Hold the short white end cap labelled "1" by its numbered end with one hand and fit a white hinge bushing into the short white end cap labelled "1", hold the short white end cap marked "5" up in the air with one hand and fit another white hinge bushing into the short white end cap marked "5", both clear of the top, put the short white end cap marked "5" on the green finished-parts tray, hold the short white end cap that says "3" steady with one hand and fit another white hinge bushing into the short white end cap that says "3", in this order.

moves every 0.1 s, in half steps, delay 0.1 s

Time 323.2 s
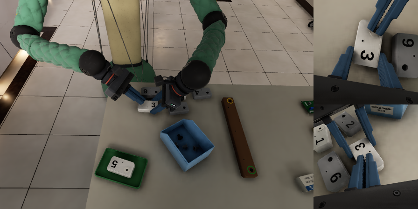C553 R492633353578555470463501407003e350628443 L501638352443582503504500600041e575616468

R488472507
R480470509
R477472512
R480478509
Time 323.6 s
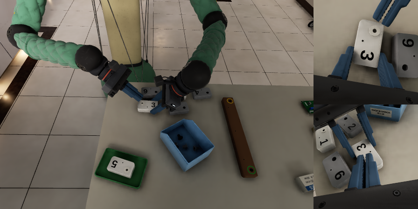C553 R490628354578555470463501407003e347627442 L501638352443582503504500600041e575615468

R490488506
hold
hold
hold
R498496504500500500523 L498496501500500500517
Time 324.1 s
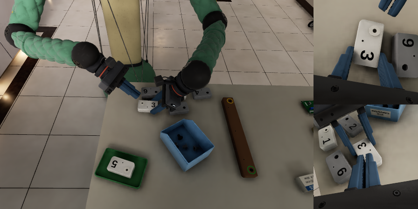C553 R488627355578555470463501407003e345626442 L501638352443582503504500600041e575615468

hold
hold
hold
hold
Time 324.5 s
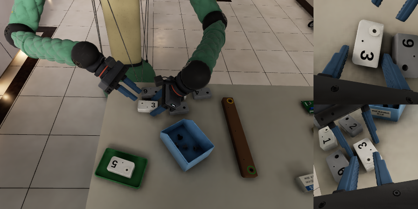C553 R488627355578555470463501407026e345626442 L501638352443582503504500600058e575615468

hold
R497494502 L501492502
R482478508 L508472502
R464458514 L520448502
R449440521 L536430502
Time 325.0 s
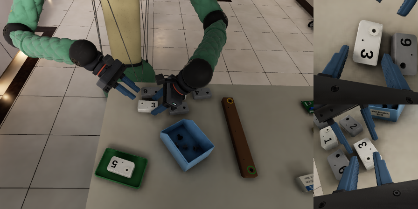C553 R485624356578555470463501407026e343625443 L503635351443582503504500600058e575615468

R444434524 L549426501
R454444520 L556428500
R467458515 L555434498
R485476509 L546446499
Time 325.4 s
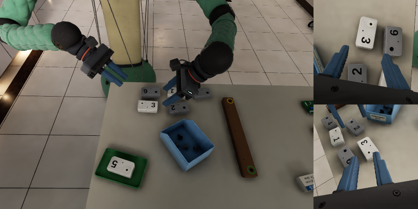C553 R475612360578555470463501407026e334621443 L513620351443582503504500600058e581608467

L532460500e499482487
L517478501e491494489
hold
R497496502
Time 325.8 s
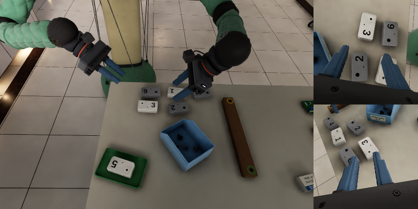C553 R474610360578555470463501407026e332620444 L519614351443582503504500600058e584604467

hold
hold
hold
hold
